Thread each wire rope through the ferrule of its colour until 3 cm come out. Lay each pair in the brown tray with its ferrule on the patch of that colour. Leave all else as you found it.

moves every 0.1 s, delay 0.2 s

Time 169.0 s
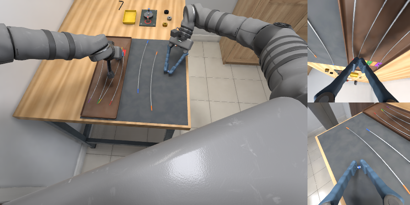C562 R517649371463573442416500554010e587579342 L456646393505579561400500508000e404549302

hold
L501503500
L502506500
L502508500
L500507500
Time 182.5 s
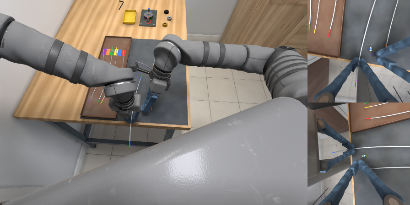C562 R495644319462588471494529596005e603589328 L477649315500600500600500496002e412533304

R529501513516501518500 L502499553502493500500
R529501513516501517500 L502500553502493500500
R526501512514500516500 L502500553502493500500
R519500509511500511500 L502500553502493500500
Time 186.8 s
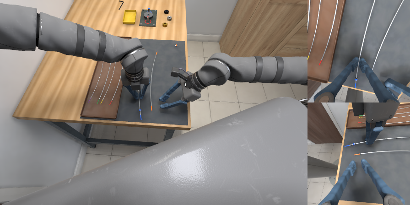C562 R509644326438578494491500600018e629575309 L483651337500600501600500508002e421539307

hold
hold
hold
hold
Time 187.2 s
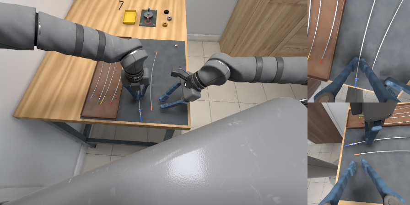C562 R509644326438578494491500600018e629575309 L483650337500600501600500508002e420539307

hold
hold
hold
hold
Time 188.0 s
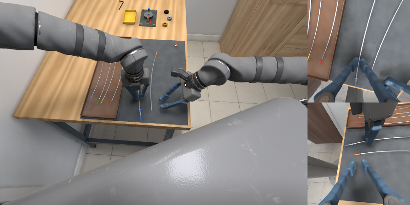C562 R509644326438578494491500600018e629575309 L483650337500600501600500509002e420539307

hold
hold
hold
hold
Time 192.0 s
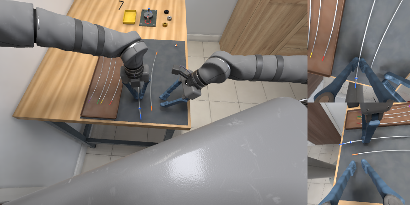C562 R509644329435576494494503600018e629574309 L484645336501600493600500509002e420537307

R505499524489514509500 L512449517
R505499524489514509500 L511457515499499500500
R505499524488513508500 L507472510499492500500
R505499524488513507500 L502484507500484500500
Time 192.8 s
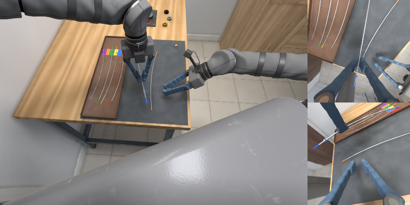C562 R513644344422563497520530593018e631573307 L488625343503600492595500531002e423527305

R505499523489512502500 L493500509500473500500
R505499524490512501500 L491500510500473500500
R505500524490511500500 L490500511500473500500
R506500524490511500500 L489501512500473500500
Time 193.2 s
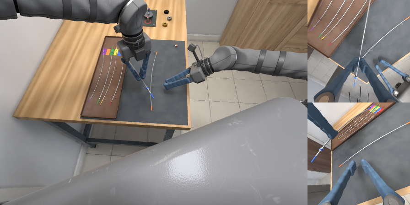C562 R514643351421561499530540587018e630574307 L486625346505600492584500554002e421528305

R506500523490511499500 L489501513500473500500
R506500523491511498500 L488501514500473500500
R506500523492511497500 L487500515501473500500
R506500524492511497500 L486500517501473500500
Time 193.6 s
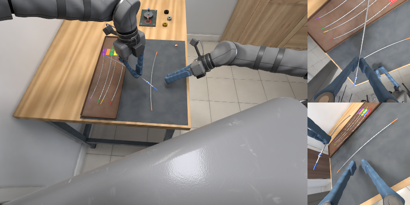C562 R516643358421562502540549578018e629575308 L483625349507600494565500576002e418529305

R506500523492510496500 L486500517501473500500
R506500524492510496500 L485500518500473500500
R506500523493510495500 L485500518500473500500
R507500524494511494500 L484500518500473500500
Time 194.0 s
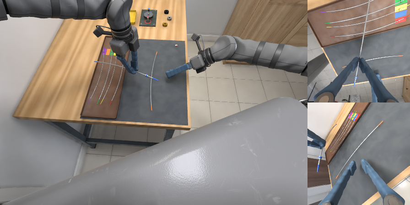C562 R518643365424565504550553568018e628575311 L478625355508600497540500592002e416529304

R507500524494511493500 L484501518500473500500
R507501524494510492500 L483501519500473500500
R506501524495510492500 L483501519500473500500
R506501523496510491500 L484501519501473501500
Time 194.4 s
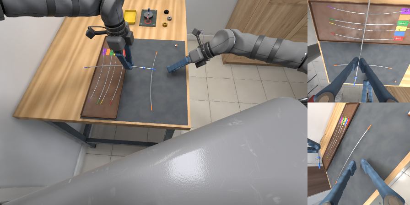C562 R520643373430571508562554557018e626575313 L473625361509600499508500600002e414531304

R507500523496511491500 L484500519501473501500
R507500524497511490500 L484500518501473500500
R507500524497511490500 L484500519500473500500
R507500524498511489500 L484500518500473500500
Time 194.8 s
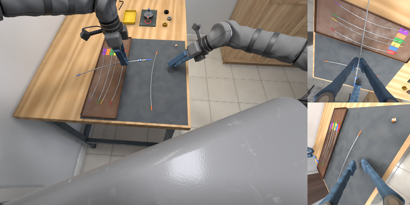C562 R522644381438578513573550548018e623575317 L468625367508600502479500598002e414532304

R508501524498511489500 L485500518500473500500
R508501524499511488500 L486500517501473500500
R507500524500511487500 L486501516501473500500
R507500524501511487500 L487501516501473500500
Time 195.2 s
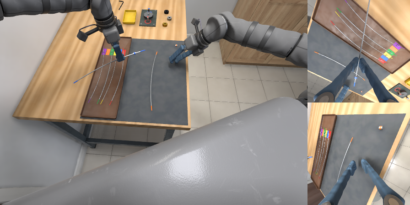C562 R524644388450585517583542538018e619576321 L463625372508600504452500588002e414533304

R507500524502511486500 L487501515500473500500
R508500524502511486500 L488500514500473500500
R508500524503511485500 L489500513500473500500
R508500524504512485500 L490500512500473500500
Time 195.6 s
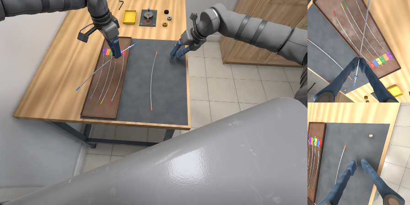C562 R527644395465591523592529528018e614576326 L459626377506600506428500570002e414534305

R508500524505512485500 L491500510500473501500
R508500524506512485500 L492500509500473501500
R508499524506512484500 L493500508500473500500
R508499524506512485500 L494500507501473500500
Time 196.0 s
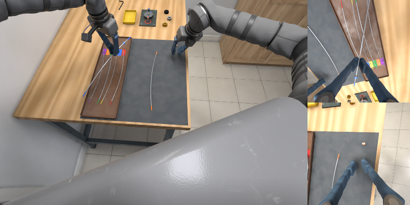C562 R529644402480593530597515518018e608576331 L456626380504600507413500549002e416535305

R507499522505509489500 L496500505500473500500
R506499518 L497500503500475500500
R504499512502502497500 L499500502500481500500
L499500501
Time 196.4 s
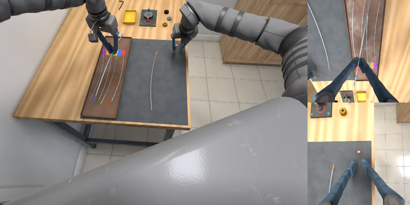C562 R531644409496593537600501508018e601575336 L455626382502600508402500520002e417535306

R500500502
hold
hold
hold
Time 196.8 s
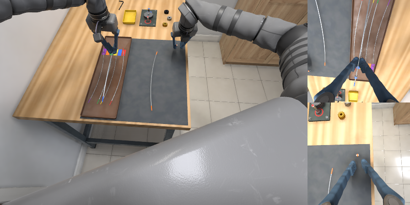C562 R532644410497593537600500508018e600575337 L455626382501600509401500513002e417535306

hold
hold
hold
hold
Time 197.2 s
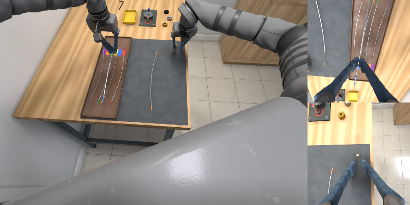C562 R532644410497593537600500508018e600575337 L455626382501600509401500513002e417535306

hold
hold
hold
hold
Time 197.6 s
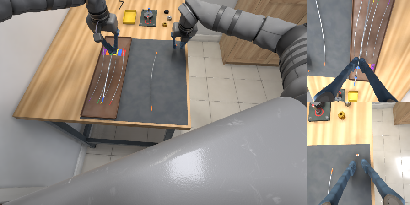C562 R532644410497593537600500508018e600575337 L455626382501600509401500513002e417535306

hold
hold
hold
hold
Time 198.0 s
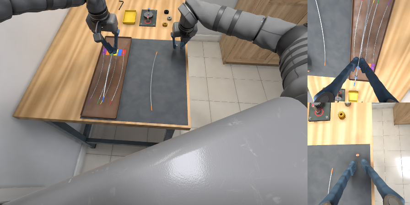C562 R532644410497593537600500508018e600575337 L455626382501600509401500513002e417535306

hold
hold
hold
hold
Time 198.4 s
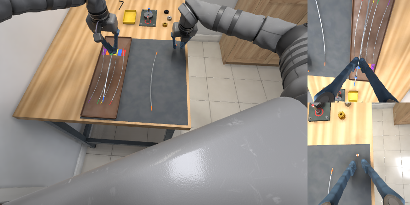C562 R532644410497593537600500508018e600575337 L455626382501600509401500513002e417535306

R500500502 L500511501499500500500
R499501504 L500523502498499500500
R499502506 L501536507498497500500
R499503508500501500500 L502541511498494501500
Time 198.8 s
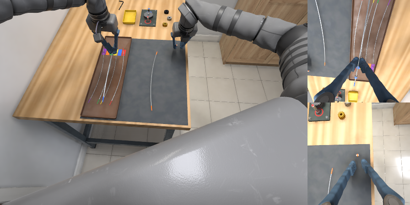C562 R532644411497593537600500508018e600575337 L455628382501600508401500513002e418537306

R499503510 L502541513498493501500
R499503511 L502538511498493501500
R499503513500501500500 L501533508499494501500
R498504514500502500500 L501527506499495500500
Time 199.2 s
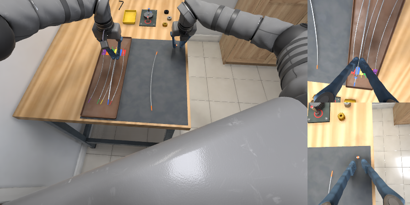C562 R531645414497593537600500507018e598576338 L455641385501600505400500507002e426548309

R498505514 L500520504
R499505513 L500515502
R499506511 L500510501499499500500
R499506510 L500507500
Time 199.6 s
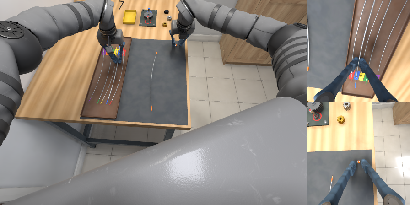C562 R531646418498593537600500506018e595577339 L455648387500600504400500502002e431556309

R499507508 L501504500498500500500
R500507506 L501503499
R499506503 L500502500498500501500
R500505502 L500502500498500501500
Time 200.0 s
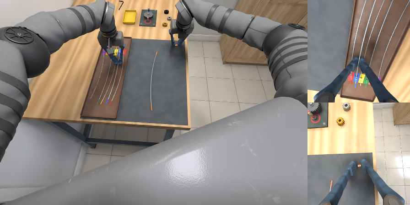C562 R530648421498593537600500506018e593578340 L456650387500600502400500502002e434558309

R500504501
R500504501 L500501500498500500500
R500504501
R500503501
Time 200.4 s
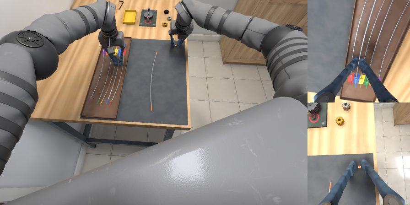C562 R530650421498593537600500506018e592579340 L456650387500600500400500502002e437560309

R500503501
hold
hold
R500503501500500500491 L500501500500500500506
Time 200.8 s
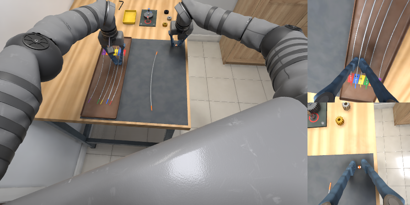C562 R530650421498593537600500506018e592579340 L455650387500600499400500502002e438561309

hold
hold
hold
hold
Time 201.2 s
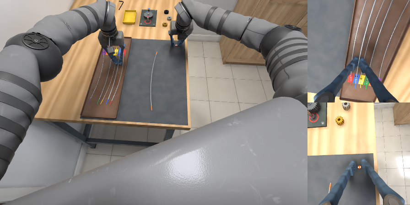C562 R530650421498593537600500506018e592579340 L455650387500600499400500502002e438561309

L500501500
R500502500500500500497
hold
hold
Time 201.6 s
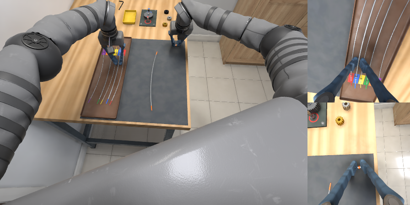C562 R530650421498593537600500506010e592579340 L455650387500600499400500502006e438561309

R500491498500499500500 L500494500
R498480494501496501500 L500486500500502501500
R495472483502490502500 L500479500500513503500
R490473471502483503500 L499475499501525505500
R487482460502478503500 L499475497501537508500
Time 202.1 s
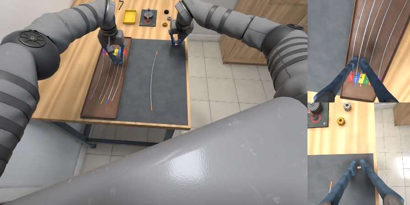C562 R530646419496592538600500509010e594577339 L455647387499600499400499505006e437558309

R485490454503476504500 L499475495501543509500
R484495450503475504500 L500476493501546510500
R483498449503475504500 L500476492501547510500
R483499448502475504500 L500478490501547510500
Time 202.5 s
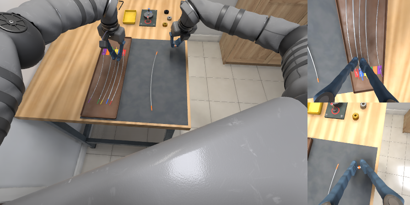C562 R525641405482591539593503536010e605575334 L455639385489599504414489551006e433548310

R483500448502475504500 L500479488501547510500
R483500448502475505500 L501481486501547510500
R483500448503475505500 L501483484501547510500
R483500448503474505500 L502484482501547510500
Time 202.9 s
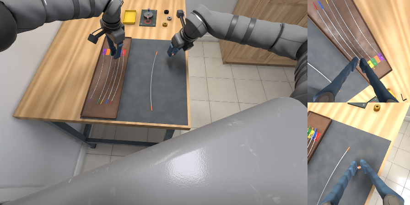C562 R520641391471589535582505556010e613574328 L455633382483598512446481582006e427537308

R484499448503474504500 L503486481501547510500e479472490
R484500448502475504500 L503488480501547510500
R484500448502475504500 L503489479501546510500
R484500448502475504500 L503490478501546510500
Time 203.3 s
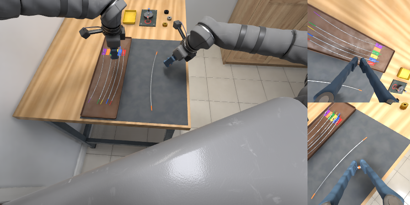C562 R515641375458586529564506577010e619573323 L456628377481596523495476597006e421527305

R484500447503475504500 L503491478501547510500
R484500447503474504500 L504492478501547510500
R484500447503475505500 L504493477501547510500
R484499447502475505500 L504495477501547511500
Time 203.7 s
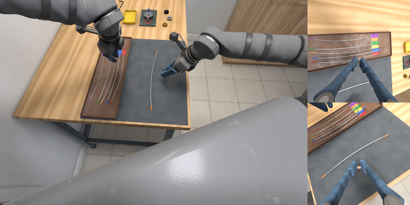C562 R510641357447583517538505592010e622572320 L457625369486593534551477583006e415520301

R484499447502475504500 L504495476501547511500
R484499448503474504500 L504496476501547510500
R485500448503474504500 L504498476500547510500
R485501447503475504500 L504499476501547510500e480491486
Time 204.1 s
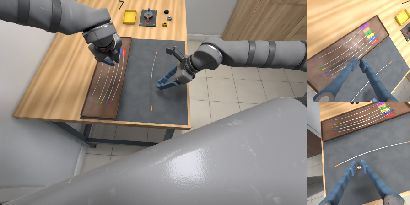C562 R505640342441581506515503599010e623572318 L458624363493591541584483552006e410513297

R485504447502477504500 L505500475501545510500e478496487
R486514453501484503500 L505501471501534507500e480498489
R488522462 L505503469500522504500
R493525475500496501500 L504503475
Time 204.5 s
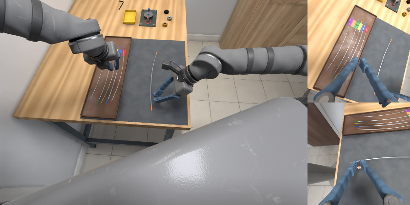C562 R501642326438578494490500600010e622574318 L459623355504590543599493507006e403511293

R497522486500498500508
R499514495
R500508498
hold
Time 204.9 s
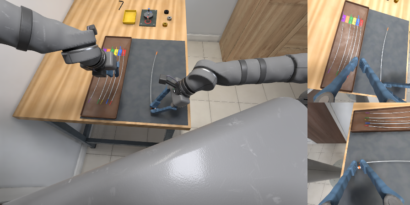C562 R499649320438578491486500599017e621579318 L460624349506591542600494498006e401510291

hold
hold
hold
hold
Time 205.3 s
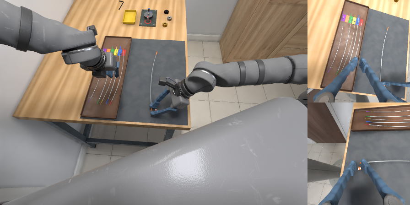C562 R499649320438578492486500599018e621579318 L460624349506591542600494498006e401510291

hold
hold
R500493504496500495500e493495511 L496500487498500501500
R500486509492500490500 L492501473495500501500
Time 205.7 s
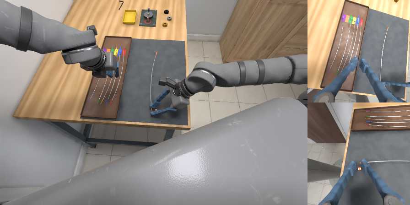C562 R499649320438578492486500599018e621579318 L460624349506591542600494498006e401510291

R499485519488500486500 L488502454491500502500
R498490527485499483483 L489504441488500502507
R498496534484499482500 L500510434486500502500
R497498537484498481500 L514517433485500502500
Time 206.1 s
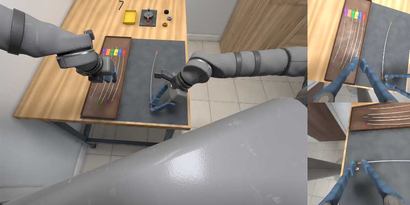C562 R499646326450584482487514598018e615577325 L458625335505594534600496498006e399508288

R497500538484498481500 L531523441485500502500
R497500539484499481500 L545528450485500502500
R497501540484499481500 L554530459485500502500
R497501540484499481500 L559532464485500502500
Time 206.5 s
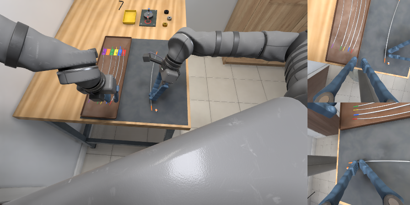C562 R498646338467588465491533594000e601577336 L467632318502598519600498499013e404509292

R497501539484499481500 L561532466485500502500
R497500539485499481500 L561531467486500501500
R497500537485499481500 L554527471490500501500
R497499534487499483500 L545522477
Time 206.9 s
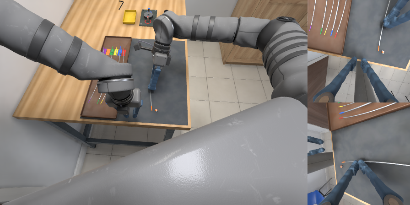C562 R497647350486585450498551586000e583574345 L485642307500600503600500499013e421519303

R498499524491499488500 L529514485
L516508492
hold
hold
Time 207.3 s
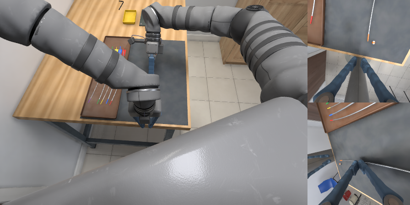C562 R497646357496581441504559580000e566571350 L494646302499600500600501499013e432526307

hold
hold
R500505500500501500500
R500509500
R500511500
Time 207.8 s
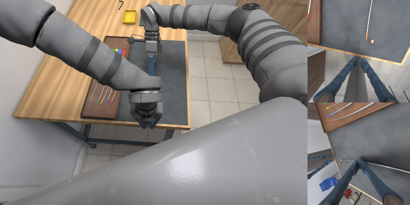C562 R497646357497581441504559581000e565571350 L495646302500600500600500499013e432526307

R500510499
R500507495
R500504488
R499503473
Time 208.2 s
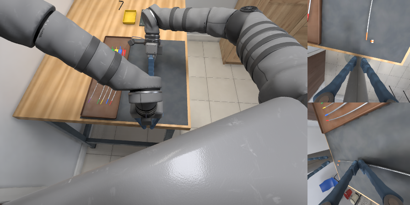C562 R497649357496581441505559580000e565572350 L495646302500600500600500499013e432526307

R498503458
R498503446500500500500
R498503438
R498502434
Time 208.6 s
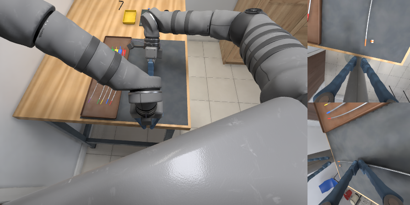C562 R496649346496581442505558581000e570574349 L495646302500600500600500499013e432526307

R498502433
R498502433
R498503434
R498505439
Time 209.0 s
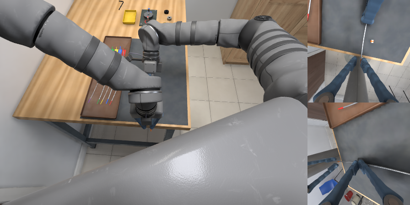C562 R495649327496582443505558582000e577578346 L495646302500600500600500499013e432526307

R499507447
R499507462
hold
hold
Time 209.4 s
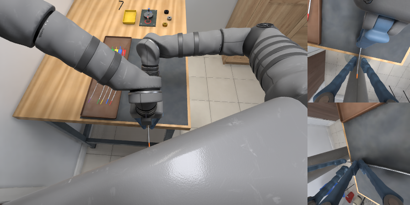C562 R495649314496582443505557582000e579581344 L495646302500600500600500499013e432526307

R501507489
hold
hold
R501507487 L500508500
R501507484 L499515500e499515503
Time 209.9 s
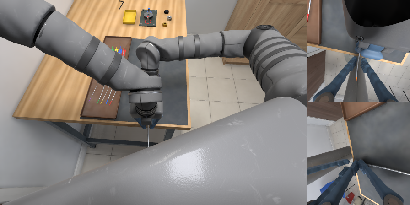C562 R494649313496582443505557582000e579582344 L495646302500600500600500499013e432526307

R501507484 L499518500e496521504
L499516500e494522503
hold
L500505500
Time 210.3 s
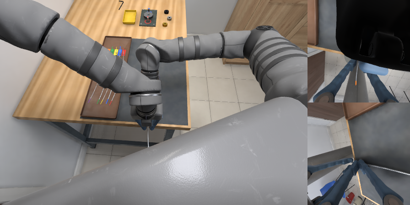C562 R494649311496582443505557582000e579582343 L494651302500600500600500499013e431531308

L500503500
hold
L500503500500500500493
L500503500500500500493
L500503500500500500493
hold
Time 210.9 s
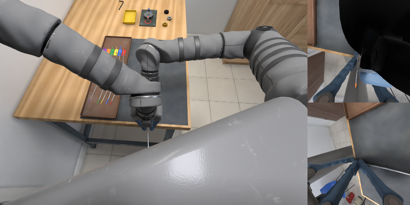C562 R494649311496582443505557582000e580582343 L494651302500600500600500499013e431533308

L500502500500500500495
hold
hold
hold
